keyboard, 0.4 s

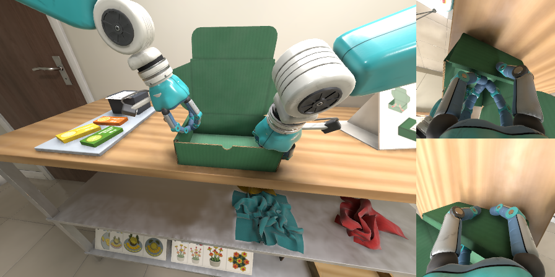R 154 212 292, 15 85 50, -75 43 -51, 23, tips 0 -20 123, 19 0 123, 0 16 121, -14 0 120. L -45 161 311, 38 91 14, -85 29 43, 29, tips 0 33 125, 5 0 115, 0 -9 117, -7 0 116. Base. Head 12 32. Camera 235, 0 53 85, 100 0 0

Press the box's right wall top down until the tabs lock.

R> x15 L> d2 r1 s1 x20 thumb 0 6 2 index 6 0 3 middle 0 -6 3 ring -7 0 3
